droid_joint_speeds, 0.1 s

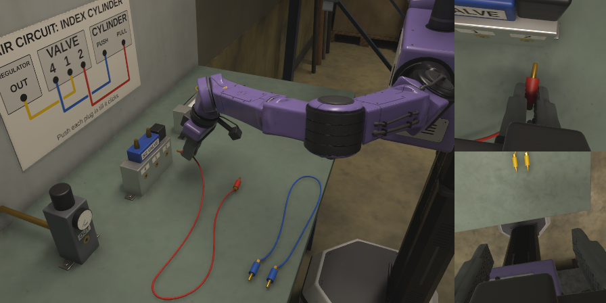R joints 170 34 54 109 9 -114 92, 336 -126 1230, 0 0 -100, 0 -100 0, 94. L joints 111 64 60 101 -75 -69 51, 582 327 928, 37 -4 -93, -10 -99 0, 13. Torso joints 734. Base. Camera 173 1063 1529, 31 -75 -58, -92 -38 0

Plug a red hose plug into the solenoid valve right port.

[0.01, 0.01, 0.00, 0.01, 0.00, 0.00, 0.00, 0.00, -0.01, -0.07, -0.02, -0.07, 0.04, -0.01, 0.03, 1.00, 0.000, 0.000, 0.000, 0.00]
